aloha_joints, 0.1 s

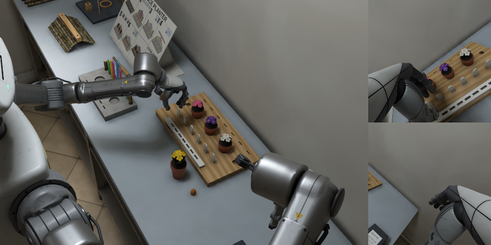R joints -1 101 23 105 -86 73 -160, 496 -460 514, 0 0 -100, 100 0 0, 104, tips 9 -10 133, 25 112 135, 7 113 135, -11 113 131. L joints 32 32 -32 100 26 -79 35, 687 209 165, -5 0 -100, -99 14 5, 31, tips 15 -27 134, 26 -74 135, 7 -74 135, -11 -43 71. Torso joints 893. Base. Camera -15 -723 1327, 43 53 -73, 79 -61 2
[0.565, 0.551, -0.561, 1.749, 0.458, -1.380, 0.615, 0.30, 0.015, -0.027, 0.134, 0.026, -0.074, 0.135, 0.007, -0.074, 0.135, -0.011, -0.043, 0.071, -0.015, 1.757, 0.402, 1.838, -1.493, 1.275, -2.794, 1.00, 0.009, -0.010, 0.133, 0.025, 0.112, 0.135, 0.007, 0.113, 0.135, -0.011, 0.113, 0.131, 0.893, 0.000, 0.000, 0.000]

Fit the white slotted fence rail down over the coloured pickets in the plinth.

[0.543, 0.494, -0.607, 1.673, 0.388, -1.306, 0.628, 0.30, 0.015, -0.027, 0.134, 0.026, -0.074, 0.135, 0.007, -0.074, 0.135, -0.011, -0.043, 0.071, -0.014, 1.758, 0.402, 1.839, -1.493, 1.275, -2.792, 1.00, 0.009, -0.010, 0.133, 0.025, 0.112, 0.135, 0.007, 0.113, 0.135, -0.011, 0.113, 0.131, 0.893, 0.000, 0.000, 0.000]
